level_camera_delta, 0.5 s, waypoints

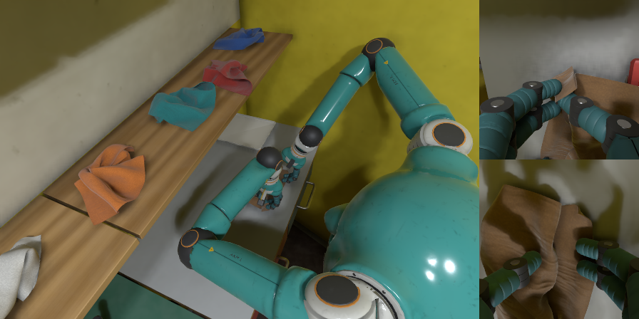R 91 814 713, -37 91 16, 83 40 -39, 32, tips 0 -25 146, 12 23 146, -12 24 146. L 36 798 573, -2 99 11, -91 -6 42, 0, tips 0 7 146, 12 -6 148, -12 -5 147. Base. Camera 1659, -5 71 70, 100 7 0

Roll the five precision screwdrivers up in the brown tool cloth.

R509502496500500500504t500500500i500506502m500503501 L504505498500500500501t500490496i500507497m500507497 B500500500
